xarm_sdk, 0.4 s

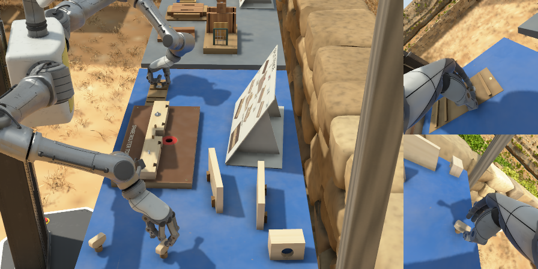R 341 -653 854, 0 0 -100, 75 -67 0, 33, tips 15 26 134, 26 75 136, 7 75 135, -11 44 71. L 475 335 789, 0 0 -100, 97 -25 0, 6, tips 17 -34 122, 18 -66 124, 7 -47 80, -11 -44 71. Camera 227 -1806 1923, 16 82 -54, 98 -20 -1
right.set_servo_cartesian([341.0, -652.6, 853.9, -179.9, 0.1, 48.2])
right.set_gripper_position(269)
right.move_thumb(14.6, 26.2, 134.0)
right.move_index(25.7, 75.1, 135.6)
right.move_middle(7.3, 75.4, 135.2)
right.move_ring(-11.0, 43.9, 70.9)
left.set_servo_cartesian([475.3, 335.1, 788.8, -179.9, -0.1, 75.3])
left.set_gripper_position(50)
left.move_thumb(17.0, -34.4, 121.9)
left.move_index(18.3, -66.5, 123.6)
left.move_middle(7.0, -47.0, 80.0)
left.move_ring(-10.9, -43.8, 71.4)

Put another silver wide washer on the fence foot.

right.set_servo_cartesian([341.1, -652.5, 853.9, -179.9, 0.1, 48.2])
right.set_gripper_position(272)
right.move_thumb(14.4, 26.5, 134.0)
right.move_index(25.6, 75.1, 135.6)
right.move_middle(7.3, 76.0, 135.4)
right.move_ring(-11.0, 44.0, 70.9)
left.set_servo_cartesian([475.2, 335.0, 788.8, -179.9, -0.1, 75.3])
left.set_gripper_position(4)
left.move_thumb(18.5, -41.0, 121.9)
left.move_index(19.1, -58.5, 123.6)
left.move_middle(6.9, -47.1, 80.2)
